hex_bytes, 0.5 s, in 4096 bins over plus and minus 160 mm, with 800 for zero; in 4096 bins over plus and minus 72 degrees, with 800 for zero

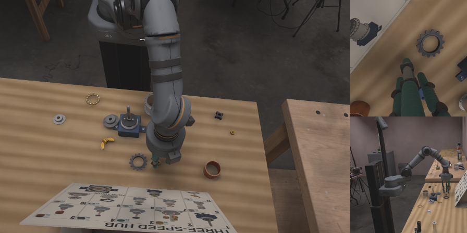R 43 756 295, -1 100 0, -99 -1 12, 34. Base. Camera 795, 10 85 52, 99 -12 0

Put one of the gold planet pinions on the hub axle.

8128208EE8007FC940CB4800800800
